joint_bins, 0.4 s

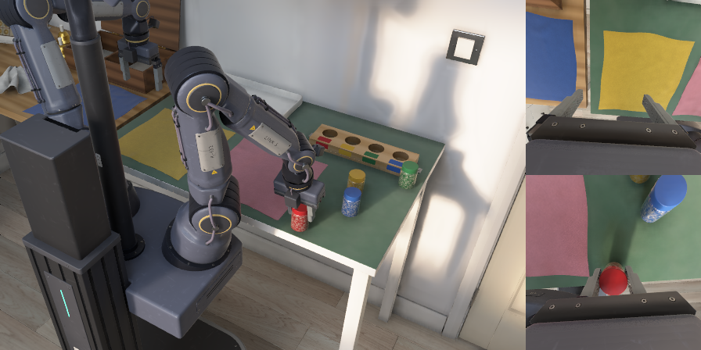R joints 54 -20 16 143 -2 32 -39, 242 -329 48, 25 0 -97, 0 -100 0, 43. L joints -22 5 -21 102 -19 75 7, 387 272 172, 0 0 -100, 0 -100 0, 110. Torso joints 436. Base. Camera -648 -713 912, 69 38 -61, 50 -87 2

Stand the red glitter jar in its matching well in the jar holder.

127 103 130 112 139 168 123 85 128 128 128 128 128 128 128 255 128 128 128 128
